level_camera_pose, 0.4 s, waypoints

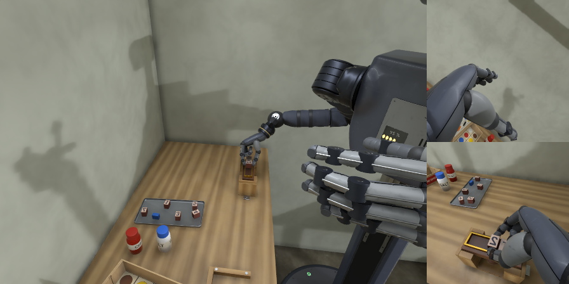R 143 624 875, -9 80 -60, -99 -1 14, 11, tips 16 28 124, 16 62 125, 7 45 63, -10 43 56, -22 41 51. L 144 148 227, -59 14 79, 80 21 56, 96, tips 15 12 123, 21 -106 124, 4 -106 125, -13 -107 122, -28 -104 102. Base. Camera 737, 0 51 86, 100 1 0
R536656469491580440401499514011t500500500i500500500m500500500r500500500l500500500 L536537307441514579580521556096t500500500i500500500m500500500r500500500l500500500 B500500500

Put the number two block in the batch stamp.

R536657470491580441401499514000t501513497i502488496l501499501
